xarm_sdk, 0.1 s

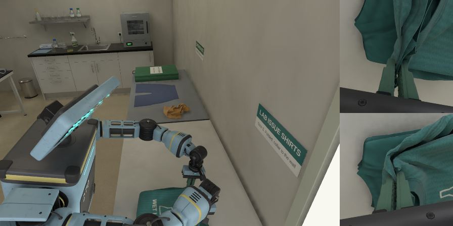R 552 -92 128, -21 5 -98, -98 -6 20, 4. L 554 104 126, -21 -8 -97, -98 -3 21, 7. Base. Camera 408 -688 1042, 6 86 -50, 100 -9 -3
right.set_servo_cartesian([551.9, -91.5, 127.8, 168.2, 3.8, -87.0])
right.set_gripper_position(31)
left.set_servo_cartesian([553.6, 104.2, 126.2, 167.6, -4.0, -87.4])
left.set_gripper_position(56)
base.move(0.0, 0.0, 0.0)

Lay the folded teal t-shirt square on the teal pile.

right.set_servo_cartesian([557.7, -90.5, 119.0, 167.0, 3.8, -86.9])
right.set_gripper_position(0)
left.set_servo_cartesian([558.7, 104.2, 117.1, 166.6, -3.9, -87.6])
left.set_gripper_position(36)
base.move(0.0, 0.1, 0.0)
